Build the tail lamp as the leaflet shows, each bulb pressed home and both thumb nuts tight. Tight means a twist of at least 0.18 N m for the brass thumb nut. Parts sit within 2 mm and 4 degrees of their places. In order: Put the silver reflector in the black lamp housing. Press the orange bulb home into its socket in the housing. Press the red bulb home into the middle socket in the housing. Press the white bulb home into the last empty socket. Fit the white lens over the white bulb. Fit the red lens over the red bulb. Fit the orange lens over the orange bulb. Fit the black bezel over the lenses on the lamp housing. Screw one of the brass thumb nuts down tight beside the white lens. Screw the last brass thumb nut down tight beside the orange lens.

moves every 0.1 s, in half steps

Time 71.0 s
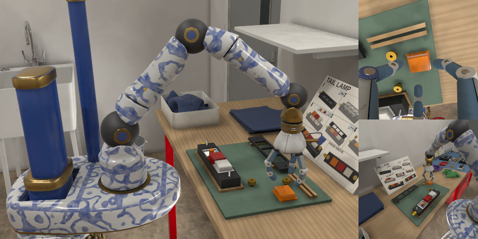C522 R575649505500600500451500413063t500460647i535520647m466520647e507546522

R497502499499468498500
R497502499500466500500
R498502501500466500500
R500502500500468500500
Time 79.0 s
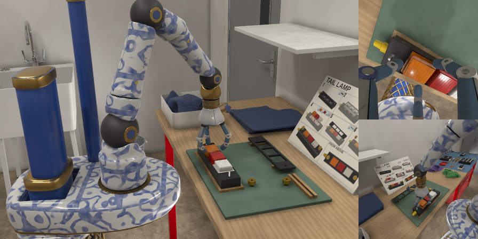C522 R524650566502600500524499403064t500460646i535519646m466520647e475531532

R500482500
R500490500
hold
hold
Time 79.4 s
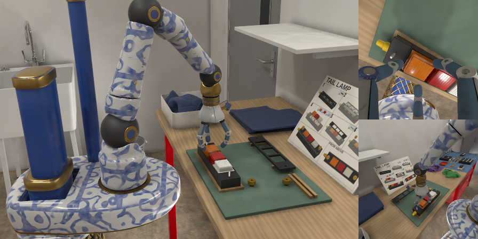C522 R524649566502600499524499403063t500460647i535519646m466520647e474530531

R513486501500496500500t500497500i502502500m498501500
R534472503500488500500t500492500i507504500m493504500
R565478510499462503500t500487500i511507500m488507500
R592492514499432503500t500485500i513508500m486508500
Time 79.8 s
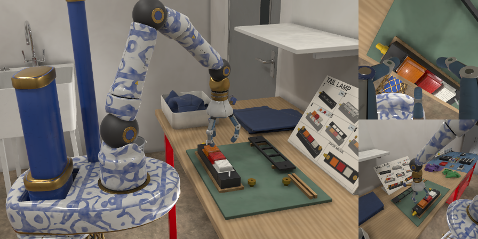C522 R534645568501600499543499410083t500450647i543524647m457524647e477531532

R608500516499414503500i510506500
R610500515501406502500
R611500517501404502500
R611500517503404501500
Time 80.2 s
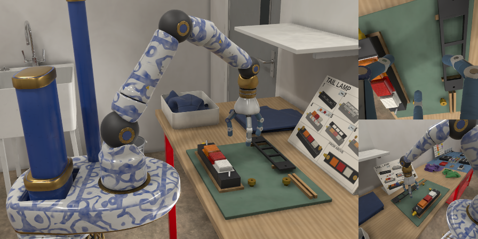C522 R558645571498600498591501458099t500442647i550529647m450529647e495541536

R608504516503404501500
R606510515503408501500
R588528513503428501500
R567544509503452501500
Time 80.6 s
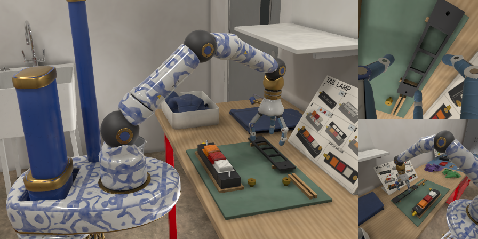C522 R578649574496600499598504517100t500442647i550529647m450529647e512556537

R539544506502476499500
R514536503
R501518502
R500506500501500497500
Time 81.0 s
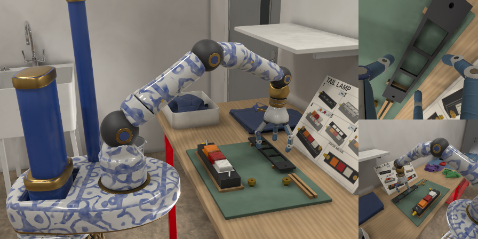C522 R582655575497600499597503523100t500442647i550529647m450529647e518563538

R500500500
hold
hold
hold
R500516500
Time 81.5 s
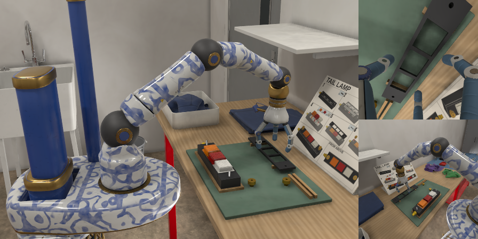C522 R582655575498600499597503524100t500442647i550529647m450529647e517562538

R499530503
R499530503
R500522500
R499512498
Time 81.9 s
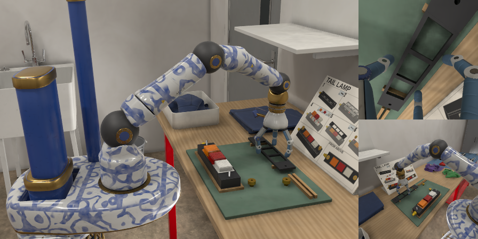C522 R582661575497600499597503524100t500442647i550529647m450529647e519565538

R500504500
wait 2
Rt500504500i497498500m502499500
Rt500509500i493496500m506497500
Rt500512500i489494500m510495500
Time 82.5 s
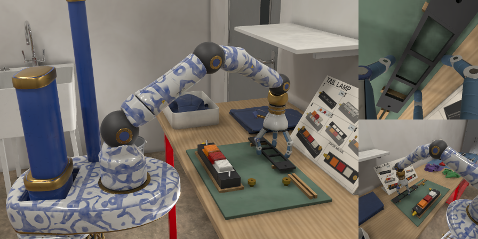C522 R582662575498600499597503524093t500446647i547527646m452528647e519565538

Ri491495500m510495500
Rt500499500i496497500m504498500
Rt500499500i500499500m500499500
Rt500505499i494496499m505496499
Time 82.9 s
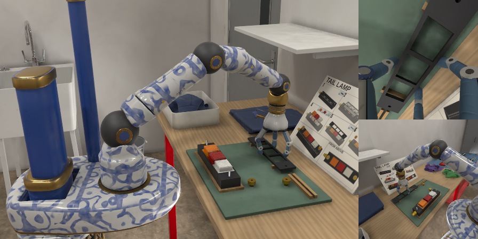C522 R582662575498600499597503524081t500450647i541524647m459525647e519565538

Rt500512498i488493498m512492498
R500496500t500515498i484490497m516490497
R500484500t500514498i488491498m512491497
R497466499t500517497i488489497m511491497
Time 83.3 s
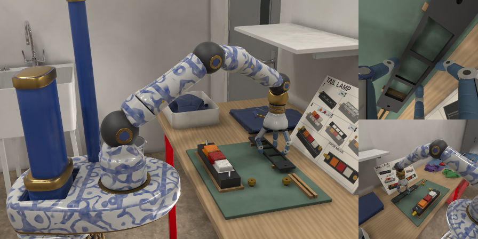C522 R582660575498600499597503524069t500452647i533523646m468522646e518564538

R484438493t500516498i492490498m507491498
R467420483t500514498i495491498m504492499
R436430470t500512499i498492499m501493500
R409456458t500510499i500492500m499494500
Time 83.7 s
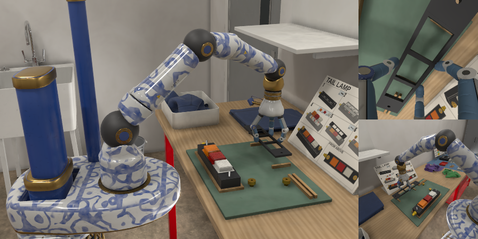C522 R574646572498600499597502524069t500452647i532523646m468523646e510552534

R395476450t500509499i501493500m498494500
R390490448
R388498449t500511499i499492499m500493499
R388500449t500512499i497491499m502492499
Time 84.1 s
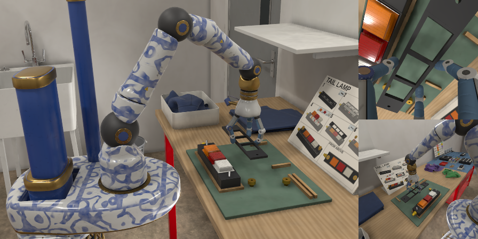C522 R551643561499600500597501524070t500451647i533523646m467522646e493537526

R398502451t500513499i497490499
R411504457497500503500t500513498i497490498m502492499
R438512471m501492499
R463520485
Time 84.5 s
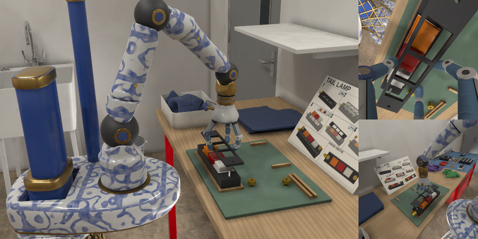C522 R533644552498600499597502524069t500451647i533522646m467522646e479530521

R484516493
Rt500515498i497490499m502492499
Ri497489499m502491499
hold
hold
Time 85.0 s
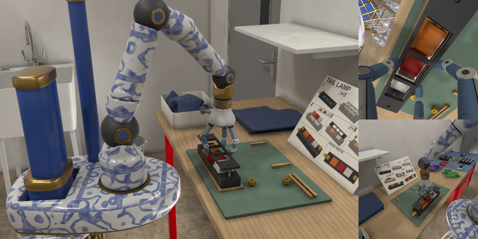C522 R531646551497600499597503524069t500451647i533522646m467521646e479530521

R500508500
R502518499t500514498i499490498m500492499
R502518499
R502516499502500499500
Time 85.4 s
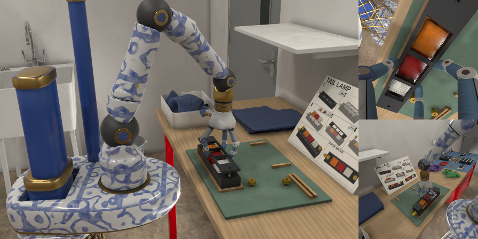C522 R531649551497600499597503524069t500450647i533521646m467521646e481531522

R500516500
R500516500t500516497i496489498m502490498
R500514500t500517497i495488498m503489498
R500512500
